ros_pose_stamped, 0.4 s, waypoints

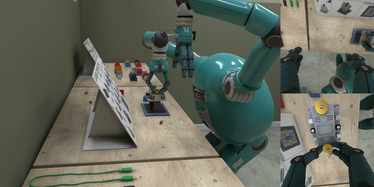R 403 93 123, 0 0 -100, -100 9 0, 23, tips 0 -20 146, 12 21 147, -12 20 147. L 375 315 275, 0 0 -100, 0 -100 0, 126, tips 0 75 145, 12 -74 147, -12 -74 147. Base. Camera 639 1083 443, -15 -94 -32, -99 14 3
right_pose: {position: {x: 0.4028, y: 0.0935, z: 0.1227}, orientation: {x: 0.673, y: -0.739, z: 0.001, w: 0.002}}
right_gripper: {position: 0.0232}
right_thumb: {thumb_x: 0.0000, thumb_y: -0.0197, thumb_z: 0.1455}
right_index: {index_x: 0.0115, index_y: 0.0206, index_z: 0.1468}
right_middle: {middle_x: -0.0115, middle_y: 0.0205, middle_z: 0.1469}
left_pose: {position: {x: 0.3746, y: 0.3154, z: 0.2747}, orientation: {x: -1.000, y: -0.001, z: 0.000, w: 0.001}}
left_gripper: {position: 0.1261}
left_thumb: {thumb_x: 0.0000, thumb_y: 0.0751, thumb_z: 0.1454}
left_index: {index_x: 0.0115, index_y: -0.0741, index_z: 0.1465}
left_middle: {middle_x: -0.0115, middle_y: -0.0741, middle_z: 0.1465}
base: {forward: 0.0000, left: 0.0000, turn_left: 0.000}

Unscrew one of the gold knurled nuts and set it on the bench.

right_pose: {position: {x: 0.4022, y: 0.0908, z: 0.1222}, orientation: {x: 0.286, y: -0.958, z: 0.003, w: 0.004}}
right_gripper: {position: 0.0226}
right_thumb: {thumb_x: 0.0000, thumb_y: -0.0194, thumb_z: 0.1454}
right_index: {index_x: 0.0115, index_y: 0.0203, index_z: 0.1467}
right_middle: {middle_x: -0.0115, middle_y: 0.0206, middle_z: 0.1468}
left_pose: {position: {x: 0.3744, y: 0.3154, z: 0.2749}, orientation: {x: -1.000, y: -0.001, z: 0.000, w: 0.001}}
base: {forward: 0.0000, left: -0.0001, turn_left: 0.000}
